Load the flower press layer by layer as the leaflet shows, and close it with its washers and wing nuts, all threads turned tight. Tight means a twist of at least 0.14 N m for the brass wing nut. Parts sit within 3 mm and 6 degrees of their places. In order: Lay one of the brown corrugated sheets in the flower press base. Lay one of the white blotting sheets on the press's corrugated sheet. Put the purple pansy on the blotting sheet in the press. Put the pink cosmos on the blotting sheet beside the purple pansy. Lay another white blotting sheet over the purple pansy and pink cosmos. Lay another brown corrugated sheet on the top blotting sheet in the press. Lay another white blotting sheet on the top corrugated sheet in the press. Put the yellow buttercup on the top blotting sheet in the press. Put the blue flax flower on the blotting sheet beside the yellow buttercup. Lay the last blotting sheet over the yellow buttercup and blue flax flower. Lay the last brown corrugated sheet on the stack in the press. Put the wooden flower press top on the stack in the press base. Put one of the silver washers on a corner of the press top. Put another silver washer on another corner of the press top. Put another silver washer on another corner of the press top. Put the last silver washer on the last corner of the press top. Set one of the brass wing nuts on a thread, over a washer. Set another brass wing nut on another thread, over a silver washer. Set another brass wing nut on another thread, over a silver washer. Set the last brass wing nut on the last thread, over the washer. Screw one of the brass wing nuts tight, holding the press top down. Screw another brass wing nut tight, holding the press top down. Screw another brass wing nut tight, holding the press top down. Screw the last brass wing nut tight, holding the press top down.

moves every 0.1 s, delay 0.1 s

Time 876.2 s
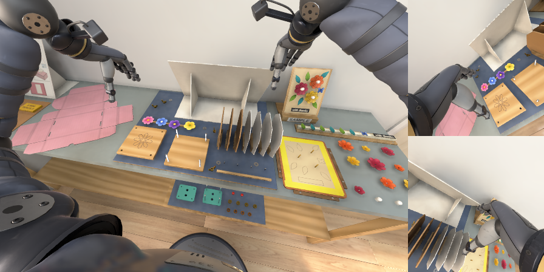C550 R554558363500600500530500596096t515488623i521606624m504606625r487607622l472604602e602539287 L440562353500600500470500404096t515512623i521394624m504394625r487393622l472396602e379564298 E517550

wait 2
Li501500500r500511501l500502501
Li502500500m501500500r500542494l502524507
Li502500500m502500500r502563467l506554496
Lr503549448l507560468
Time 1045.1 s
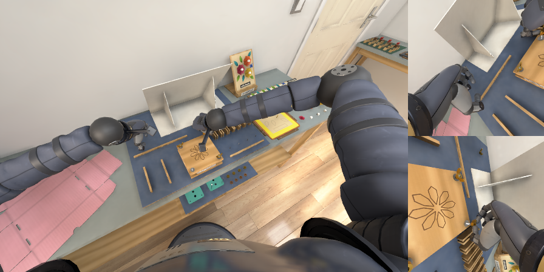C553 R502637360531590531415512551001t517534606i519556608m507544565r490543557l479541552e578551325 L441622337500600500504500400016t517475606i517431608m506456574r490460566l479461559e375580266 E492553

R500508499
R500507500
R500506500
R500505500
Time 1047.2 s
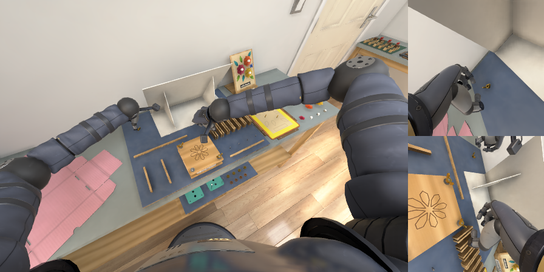C553 R502629362525594525415509552017t517525607i517569607m506543573r490540565l479538557e581547324 L413640375477597493542503410016t517475606i517431608m506456574r490460566l479461559e392585285 E492553

R504486518485507517500 L496526506501498501500
R503488515488506515500 L499520501
R502491511491505511500l500501501e507500497 L500510500
R502494507494503507500e504499498 L500503500
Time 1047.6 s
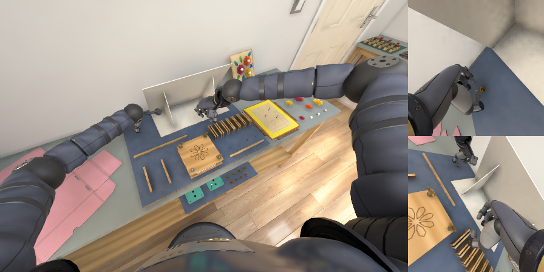C553 R503623368503600502420501560017t517525607i517569607m506543574r490540566l479539559e588545321 L411650377475597492545504411016t517475606i517431608m506456574r490460566l479461559e398589287 E492553

R501497504497502504500
hold
R500500499500500500500
R500500499
hold
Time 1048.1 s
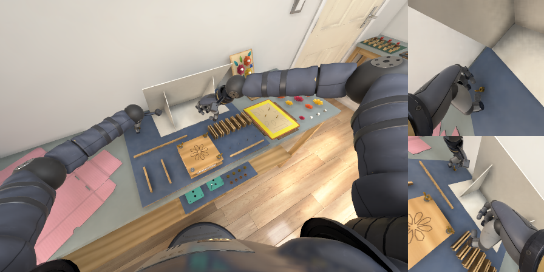C553 R503622369500600500421500561017t517525607i517569607m506543574r490540566l479539559e589545321 L411650377475597493545505411016t517475606i517431608m506456574r490460566l479461559e398589287 E492553

hold
L500505500500500501500t500495500i500505500
L499510500
L499512499t501496500i501505500
L500510500t501498500i501505500
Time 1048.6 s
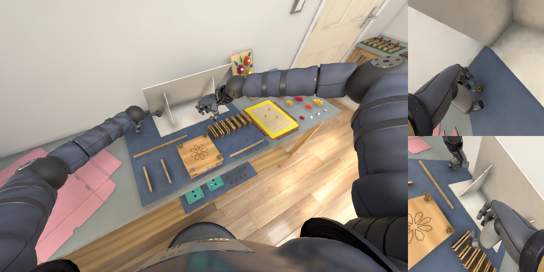C553 R503622369500600500421500561017t517525607i517569607m506543574r490540566l479539559e589545321 L411652377474596492545505411011t517472607i517434608m506456574r490460566l479461559e399590287 E492553

L500507500i500505500e502500502
L500505500t500498500i500505500
Lt500497500i501505500
Lt500496500i501505500
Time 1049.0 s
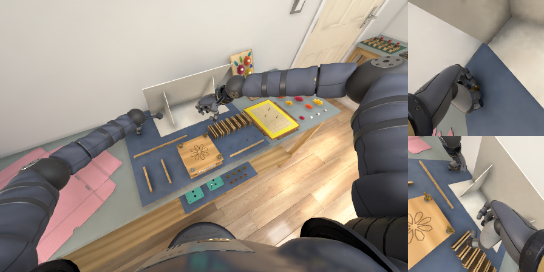C553 R503622369500600500421500561017t517525607i517569607m506543574r490540566l479539559e589545321 L411655377474596493545505411007t518470607i518440608m506456574r490460566l479461559e399591288 E492553

Lt500496500i501506500
L501501499t500500499i500501500
L501495499t500498498i500503498m500500499r500500499
L502487498t501495497i501506496m501500497r500500497l500500498
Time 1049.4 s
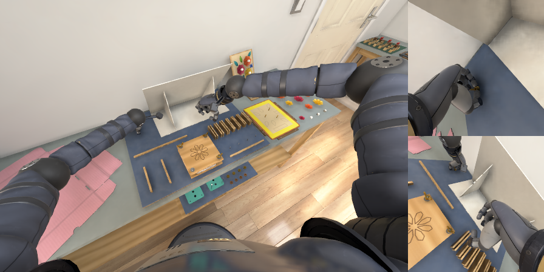C553 R503622369500600500421500561017t517525607i517569607m506543574r490540566l479539559e589545321 L411655377475596493545505411003t517467607i519442609m506456574r490460566l479461559e399591288 E492553

L505476496t501494497
L512472489500502500500t500498499i500503498m500500497r500500497l501500497
L527478477500505500500t500499499i500502499m500500497r500500497
L541487466500508500500t500498499i500503498m500500497l500500498e489500490
